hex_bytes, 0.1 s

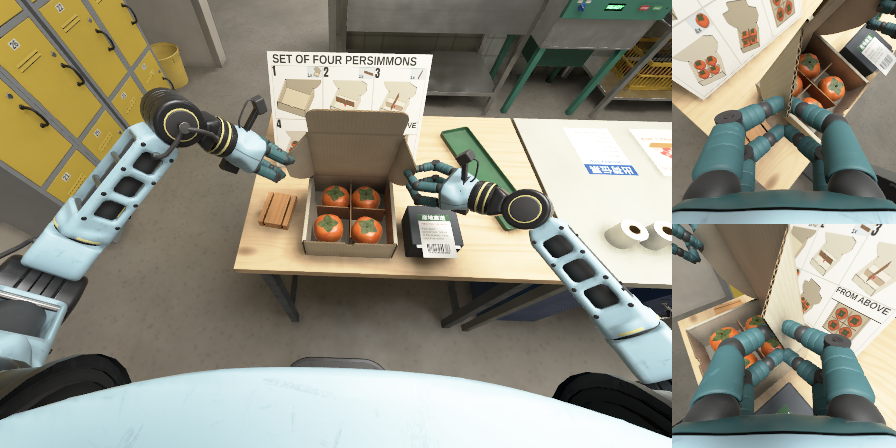R 167 459 390, -70 37 62, 66 1 75, 0, tips 19 -8 131, 19 5 128, -19 3 130, -19 -6 130. L -109 425 397, 55 78 31, 63 -14 -76, 0, tips 18 6 130, 19 -7 129, -19 -5 130, -19 5 130. Base. Camera 635, 0 86 51, 100 0 0

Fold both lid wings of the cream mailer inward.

7ED7CD81677084684BFF180280D7FD8008008008008008008008008007E383D8198337F272AFFF8008008007F37F5811800800800800800800800800800
